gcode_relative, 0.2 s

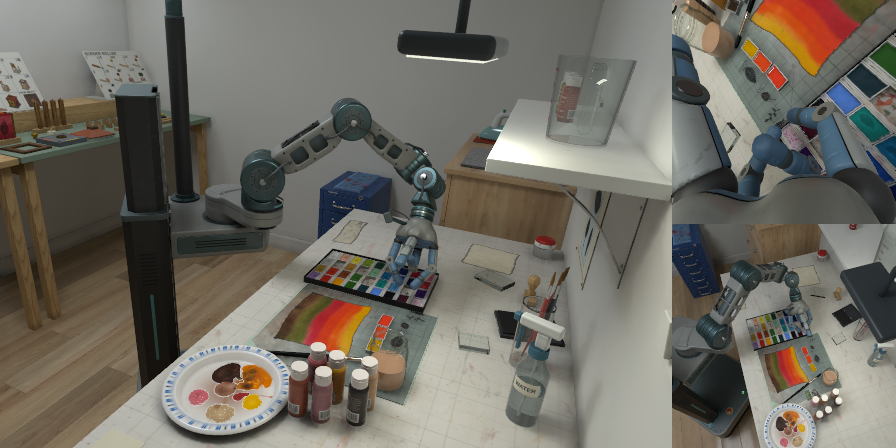R 443 -412 71, -37 -48 -80, 54 59 -60, 84, tips 0 -126 136, 18 0 158, 0 -23 98, -18 0 158. Base. Camera -73 -1317 629, 31 87 -38, 95 -31 6

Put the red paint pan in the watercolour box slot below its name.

G91 G1 X-34.2 Y-26.3 Z-5.6 A0.9 B0.9 C-0.2 S84.0
